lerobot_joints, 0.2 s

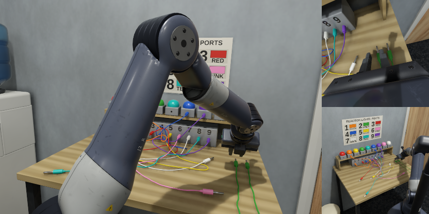R joints 37 35 81 45 37 -68, 590 -282 873, 68 2 -73, 2 -100 0, 26. Torso joints 340. Base. Camera -175 -219 1175, 94 28 -20, 29 -96 3
{"j1.pos": 37.1, "j2.pos": 35.0, "j3.pos": 80.8, "j4.pos": 44.8, "j5.pos": 37.1, "j6.pos": -68.5, "grip.pos": 23, "t1.pos": 340.0, "forward.pos": 0.0, "left.pos": 0.0, "turn_left.pos": 0.0}

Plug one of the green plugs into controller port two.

{"j1.pos": 37.6, "j2.pos": 35.5, "j3.pos": 80.9, "j4.pos": 45.4, "j5.pos": 36.9, "j6.pos": -69.5, "grip.pos": 23, "t1.pos": 340.0, "forward.pos": 0.0, "left.pos": 0.0, "turn_left.pos": 0.0}
